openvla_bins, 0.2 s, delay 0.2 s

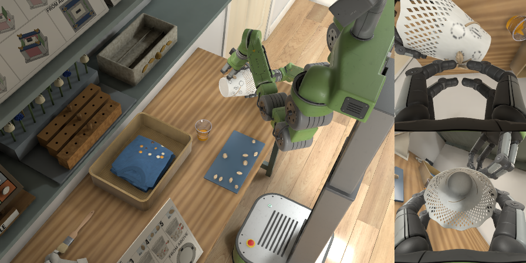R 227 -226 2028, -89 24 -40, -22 -97 -8, 112, tips 18 -65 147, 18 64 147, -18 64 147, -18 -62 147. L 144 -261 1956, -28 40 87, -64 60 -48, 16, tips 19 18 131, 18 -14 132, -18 -11 130, -18 11 130. Base. Camera 1606, 3 -62 -78

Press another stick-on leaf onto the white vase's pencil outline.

128 128 128 128 128 128 196 128 128 128 128 128 128 128 128 128 128 129 128 127 130 130 128 128 128 43 128 128 128 128 128 128 128 128 128 128 128 128 128 128 128
